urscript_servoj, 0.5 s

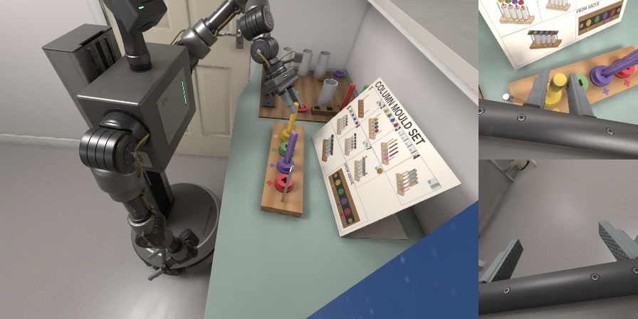R joints -2 6 -22 34 -67 -106 79, 16 -327 367, -71 -60 -37, -47 79 -39, 110. L joints 134 26 -110 128 -52 -12 -17, 525 77 1032, 61 -36 -70, -51 -86 -1, 27. Torso joints 585. Base. Camera 447 -599 1487, -11 66 -74, 98 18 2
servoj([-0.0334, 0.1054, -0.3860, 0.5956, -1.1660, -1.8479, 1.3817]) # right
rq_move(0) # right
servoj([2.3392, 0.4558, -1.9174, 2.2332, -0.9117, -0.2152, -0.2963]) # left
rq_move(193) # left
set_torso([0.585])
set_base([0.000, 0.000, 0.0000])

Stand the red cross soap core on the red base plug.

servoj([-0.0328, 0.1057, -0.3876, 0.5947, -1.1644, -1.8464, 1.3806]) # right
servoj([2.4038, 0.4736, -1.8938, 2.1725, -0.9204, -0.0989, -0.3169]) # left
set_base([0.000, 0.000, 0.0003])
